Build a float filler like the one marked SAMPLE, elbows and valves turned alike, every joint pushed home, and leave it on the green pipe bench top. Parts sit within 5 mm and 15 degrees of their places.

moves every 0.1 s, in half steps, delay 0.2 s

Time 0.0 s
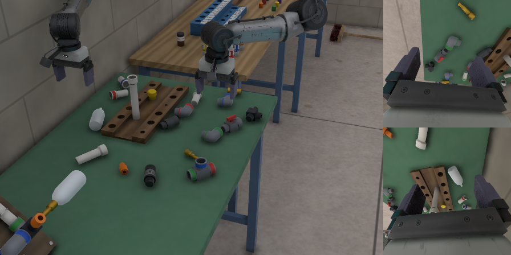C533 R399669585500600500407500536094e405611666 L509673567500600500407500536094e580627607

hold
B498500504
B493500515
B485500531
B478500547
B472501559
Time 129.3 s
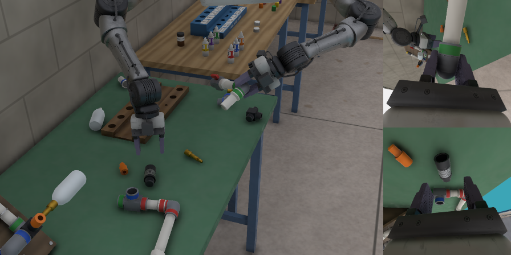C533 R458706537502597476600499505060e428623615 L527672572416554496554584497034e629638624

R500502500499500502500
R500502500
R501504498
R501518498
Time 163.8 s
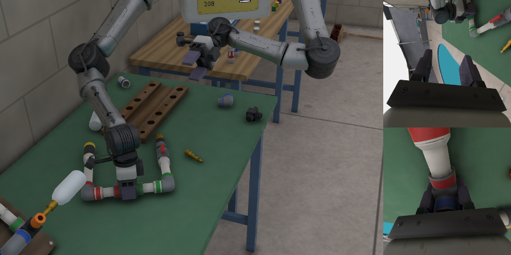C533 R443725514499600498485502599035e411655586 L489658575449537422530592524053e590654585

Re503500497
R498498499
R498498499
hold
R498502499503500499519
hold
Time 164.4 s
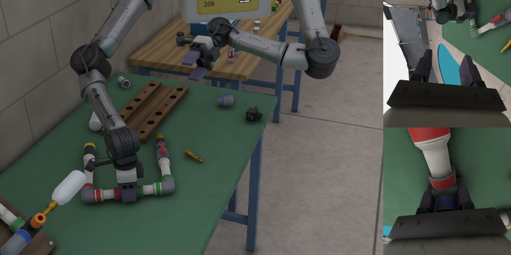C533 R443726514499600500484500599035e413655585 L489658574449537422530592524053e590654585

hold
hold
hold
hold
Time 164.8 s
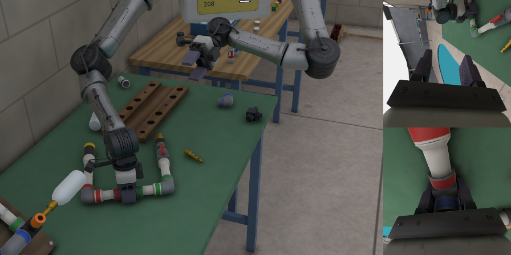C533 R443726513499600500485499599043e413655585 L489658574449537422530592524053e590654585

R500496500
R500488500
R500474500
R500460500
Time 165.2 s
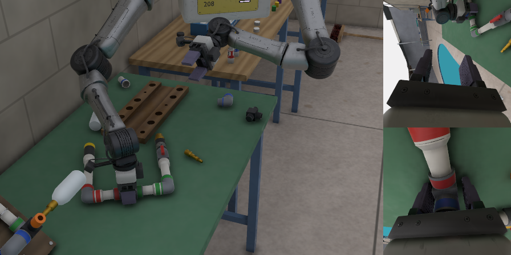C533 R443726514499600501484499599054e413655585 L489658574449537422530592524053e590654585

R500450500
R501448498
R500442500
R500430500
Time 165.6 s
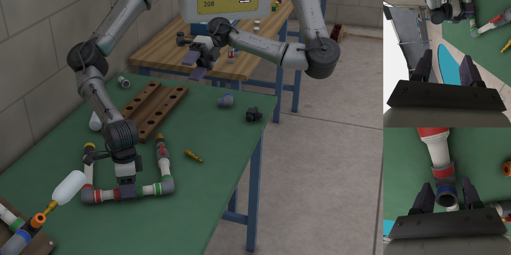C533 R443719513499600500484500599054e410653585 L489658574449537422530592524053e590654585

R500426500e478466497
R501430498
R500450500
R500476500
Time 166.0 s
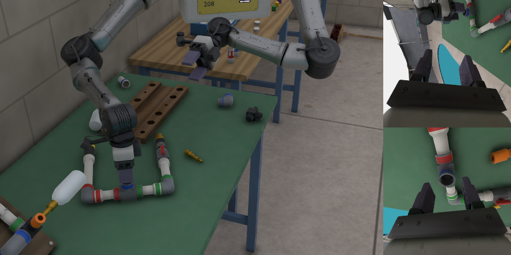C533 R443705513499600500484500599054e406647585 L489658574449537422530592524053e590654585

hold
hold
hold
B497501502
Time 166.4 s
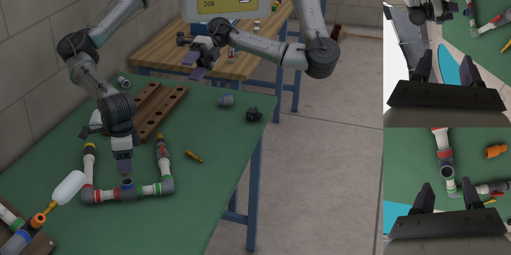C533 R443699513499600501484499599054e405645585 L489658574449537422530592524053e590654585

B488507506
B475515512
B462522518
B453528524
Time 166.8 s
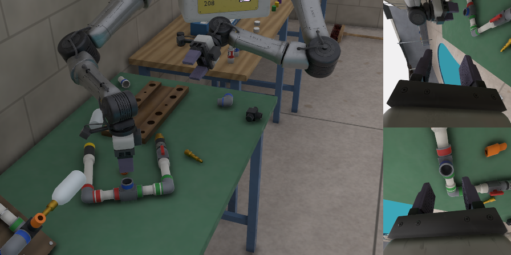C533 R445698515499600500483500599054e406645586 L491658576450537422529592524053e591654588

B448532526
B448533527
B452532525
B459529522
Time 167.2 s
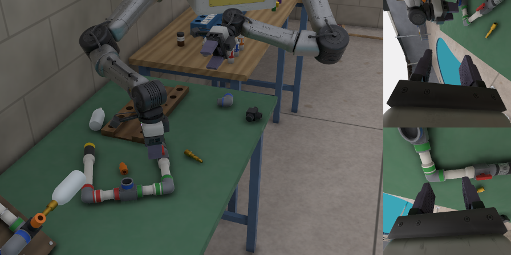C533 R465699532499600501477499597054e419645598 L506658596455537419528592526053e603654611

B469523517
B481514511
hold
hold
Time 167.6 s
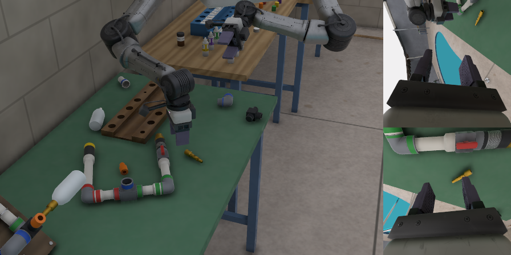C533 R482699547499600501471499596054e433645611 L519658614460537416526592528053e616654636

hold
hold
hold
hold
